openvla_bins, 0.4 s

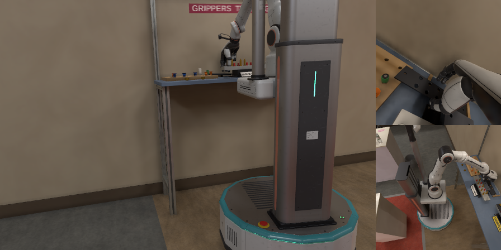R 267 -384 1857, 4 97 24, -22 -23 95, 66, tips 22 34 177, 30 122 178, 6 123 178, -14 53 84, -30 53 78. Base. Camera 934, -5 -98 -21

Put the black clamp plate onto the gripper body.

128 136 130 129 128 129 124 128 128 128 128 128 128 128 128 128 128 128 128 128 128 128 128 128 128
